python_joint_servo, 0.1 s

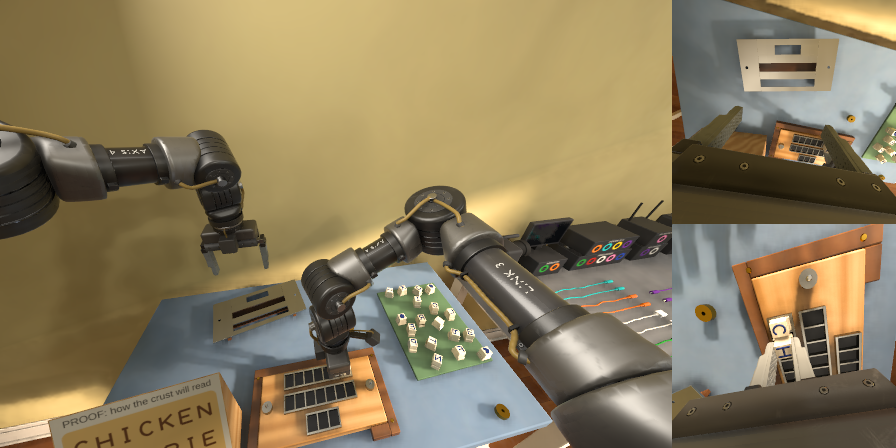R joints 94 5 -114 113 -70 -6 106, 415 -71 63, 4 -5 -100, -100 0 -4, 21. L joints 116 10 -116 77 -75 29 155, 597 139 263, 0 0 -100, 0 -100 0, 110. Torso joints 801. Base. Camera 138 -17 658, 83 -16 -54, -19 -98 0
right.servo_j([1.644, 0.089, -1.986, 1.975, -1.225, -0.113, 1.857])
right.gripper.move(0.021)
left.servo_j([2.017, 0.182, -2.029, 1.346, -1.309, 0.510, 2.699])
left.gripper.move(0.110)
torso.move(0.801)
base.move(0.000, 0.000, 0.000)

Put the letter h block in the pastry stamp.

right.servo_j([1.631, 0.089, -1.990, 1.966, -1.218, -0.122, 1.847])
right.gripper.move(0.000)
left.servo_j([2.017, 0.183, -2.029, 1.347, -1.309, 0.509, 2.700])
